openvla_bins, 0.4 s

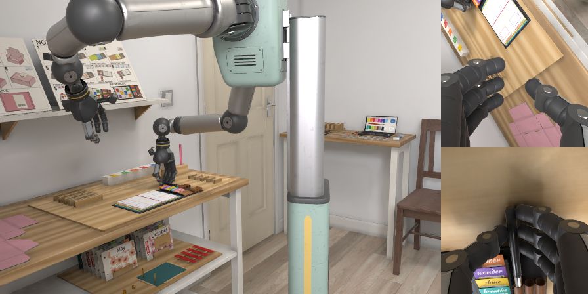R -239 146 1810, 1 98 20, 65 -16 75, 8, tips 0 -15 145, 23 10 147, 0 11 147, -23 11 147. L -363 -41 1245, 10 66 74, 7 74 -67, 22, tips 0 21 145, 23 -19 146, 0 -19 146, -23 -19 147. Base. Camera 1300, -3 -98 -19

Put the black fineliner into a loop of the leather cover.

128 128 128 128 128 128 26 128 125 128 128 131 128 128 131 128 128 132 128 128 128 128 128 128 128 46 128 128 128 128 128 128 128 128 128 128 128 128 128 128 128
